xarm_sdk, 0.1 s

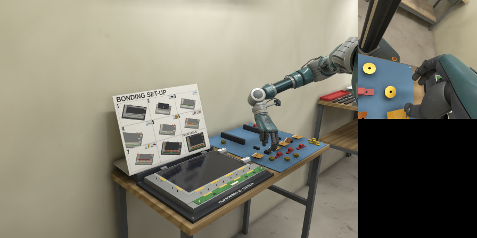R 244 -359 75, 0 1 -100, -24 97 1, 42, tips 15 17 125, 24 76 126, 6 74 125, -10 41 66, -22 39 60. Base. Camera 694 796 565, -5 -95 -30, -100 5 1
arm.set_servo_cartesian([243.9, -359.1, 74.9, 179.7, 0.3, -166.3])
arm.set_gripper_position(376)
arm.move_thumb(15.2, 17.5, 124.6)
arm.move_index(23.7, 75.7, 125.8)
arm.move_middle(6.4, 74.2, 125.4)
arm.move_ring(-10.0, 40.7, 65.7)
arm.move_little(-21.5, 39.4, 59.8)
base.move(0.0, 0.0, 0.0)

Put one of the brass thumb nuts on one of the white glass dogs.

arm.set_servo_cartesian([225.3, -367.8, 68.4, 180.0, 0.2, -170.4])
arm.set_gripper_position(305)
arm.move_thumb(15.6, 24.0, 123.6)
arm.move_index(23.2, 71.5, 125.3)
arm.move_middle(6.4, 71.4, 124.5)
arm.move_ring(-10.0, 40.6, 65.8)
arm.move_little(-21.3, 39.4, 59.9)
